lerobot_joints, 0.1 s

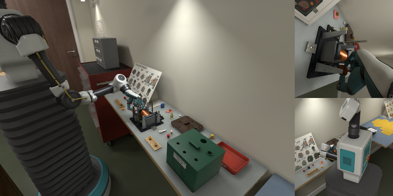R joints 6 10 84 -40 -91 39, 355 -438 879, -48 -36 -80, 60 -80 -1, 16, tips 17 25 106, 17 68 108, 6 45 65, -10 41 58, -22 41 52. Torso joints 455. Base. Camera -159 -961 1333, 69 57 -44, 63 -78 -3
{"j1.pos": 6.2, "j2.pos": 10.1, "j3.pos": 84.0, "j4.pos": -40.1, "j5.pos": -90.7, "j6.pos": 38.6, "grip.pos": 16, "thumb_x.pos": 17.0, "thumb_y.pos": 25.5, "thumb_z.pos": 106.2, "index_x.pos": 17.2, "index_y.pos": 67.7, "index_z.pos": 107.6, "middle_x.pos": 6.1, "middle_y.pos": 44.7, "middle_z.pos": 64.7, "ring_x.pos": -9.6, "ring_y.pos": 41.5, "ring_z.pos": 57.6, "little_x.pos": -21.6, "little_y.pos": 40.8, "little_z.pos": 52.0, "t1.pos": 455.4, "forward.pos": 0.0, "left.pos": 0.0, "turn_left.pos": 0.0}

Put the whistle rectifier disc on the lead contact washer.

{"j1.pos": 6.1, "j2.pos": 9.9, "j3.pos": 82.6, "j4.pos": -40.3, "j5.pos": -89.4, "j6.pos": 39.8, "grip.pos": 1, "thumb_x.pos": 16.9, "thumb_y.pos": 27.4, "thumb_z.pos": 105.1, "index_x.pos": 17.9, "index_y.pos": 63.9, "index_z.pos": 106.2, "middle_x.pos": 6.1, "middle_y.pos": 44.2, "middle_z.pos": 65.1, "ring_x.pos": -9.7, "ring_y.pos": 41.6, "ring_z.pos": 57.4, "little_x.pos": -21.3, "little_y.pos": 40.8, "little_z.pos": 52.0, "t1.pos": 455.4, "forward.pos": 0.0, "left.pos": 0.1, "turn_left.pos": 0.0}
